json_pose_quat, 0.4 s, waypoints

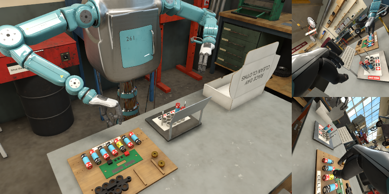R 366 -296 964, 35 6 -93, 62 74 27, 12, tips 15 28 124, 15 66 126, 6 44 74. L 415 165 1084, 24 -31 -92, -56 73 -39, 30, tips 15 -24 124, 24 -69 125, 6 -69 125. Base. Camera 994 -622 1557, -66 51 -55, 61 79 0
{"right": {"position": [0.366, -0.296, 0.964], "rotation": [0.157, 0.350, 0.919, 0.090], "gripper": 0.012, "thumb": [0.015, 0.028, 0.124], "index": [0.015, 0.066, 0.126], "middle": [0.006, 0.044, 0.074]}, "left": {"position": [0.415, 0.165, 1.084], "rotation": [0.063, -0.317, 0.928, -0.187], "gripper": 0.030, "thumb": [0.015, -0.024, 0.124], "index": [0.024, -0.069, 0.125], "middle": [0.006, -0.069, 0.125]}, "base": [0.000, 0.000, 0.000]}

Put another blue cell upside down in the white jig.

{"right": {"position": [0.356, -0.390, 0.948], "rotation": [0.270, 0.171, 0.947, 0.040], "thumb": [0.016, 0.028, 0.124], "index": [0.015, 0.065, 0.126]}}
